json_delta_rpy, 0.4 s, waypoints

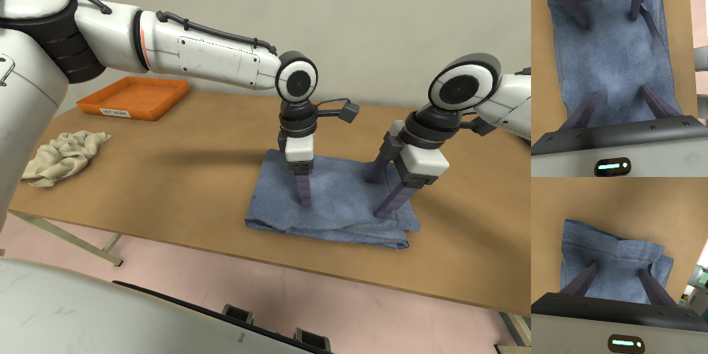R 466 -174 831, 0 0 -100, -100 -8 0, 96. L 454 -7 833, 3 -24 -97, -100 -8 -1, 100. Base. Head 15 48. Camera 145 21 1183, 65 17 -74, 26 -97 0

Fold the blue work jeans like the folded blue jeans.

{"right": {"position": {"x": 18.2, "y": 10.9, "z": -2.3}, "rotation": {"roll": 0.0, "pitch": 0.2, "yaw": 9.2}, "grip": 0.74}, "left": {"position": {"x": -10.1, "y": 5.5, "z": -1.7}, "rotation": {"roll": 0.4, "pitch": 0.1, "yaw": 8.9}}, "head": {"pan": -0.1, "tilt": 0.0}}
